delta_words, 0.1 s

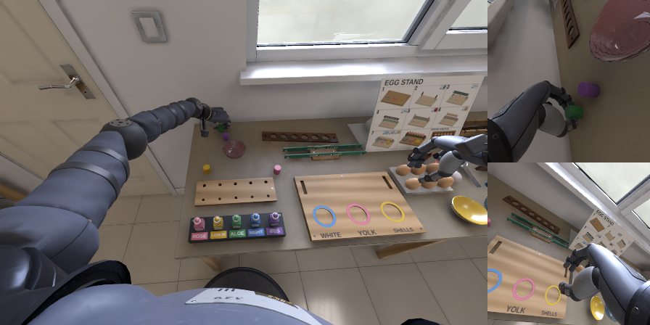R 436 363 251, 0 100 0, 16 0 99, 29, tips 15 25 124, 23 69 125, 6 69 125, -10 40 66, -22 39 59. L -115 589 670, -14 90 41, -95 0 -32, 21, tips 15 -29 124, 23 -66 125, 6 -64 125, -10 -40 65, -21 -39 59. Base. Head 9 53. Camera 1396, 0 79 61, 100 0 0

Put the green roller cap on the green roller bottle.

R right 0 close 1t500500500i500500500m500500500r500500500l500500500 L up 7 close 16t502480493i499510497m499509496r500500497l501500498 B500500500
